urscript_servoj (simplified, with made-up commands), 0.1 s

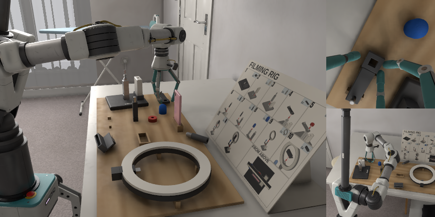R joints 118 -1 -102 58 -75 86 42, 659 148 30, 0 0 -100, -97 -26 0, 35, tips 0 -49 199, 10 6 200, -10 5 199. Torso joints 142. Base. Camera 707 -1001 476, -3 92 -39, 100 4 0
servoj([2.0629, -0.0090, -1.7769, 1.0105, -1.3083, 1.4995, 0.7284])
rq_move(205)
set_thumb([0.000, -0.049, 0.199])
set_index([0.010, 0.006, 0.200])
set_middle([-0.010, 0.005, 0.199])
set_torso([0.142])
set_base([0.000, 0.000, 0.0000])

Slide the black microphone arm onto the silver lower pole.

servoj([2.0617, -0.0089, -1.7760, 1.0083, -1.3069, 1.4997, 0.7272])
rq_move(208)
set_thumb([0.000, -0.047, 0.199])
set_index([0.007, 0.004, 0.199])
set_middle([-0.007, 0.004, 0.199])
set_base([0.000, 0.000, -0.0002])
